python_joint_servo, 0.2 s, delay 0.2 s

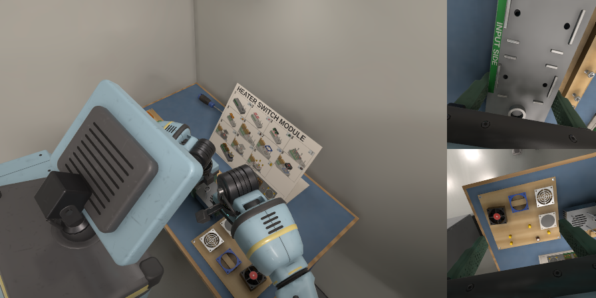R joints 141 39 -90 114 -65 96 -103, 407 -145 238, 0 0 -100, 0 100 0, 110. L joints 105 29 -84 98 80 -92 -22, 506 113 23, 1 -1 -100, 100 -1 1, 84. Torso joints 414. Base. Camera 146 -379 973, 44 48 -76, 77 -64 4
right.servo_j([2.465, 0.673, -1.564, 1.997, -1.138, 1.682, -1.792])
right.gripper.move(0.110)
left.servo_j([1.832, 0.508, -1.465, 1.706, 1.403, -1.597, -0.391])
left.gripper.move(0.084)
torso.move(0.414)
base.move(0.000, 0.000, 0.000)

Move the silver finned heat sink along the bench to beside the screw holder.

right.servo_j([2.465, 0.674, -1.564, 1.998, -1.138, 1.681, -1.792])
left.servo_j([1.826, 0.508, -1.475, 1.705, 1.397, -1.585, -0.390])
left.gripper.move(0.074)
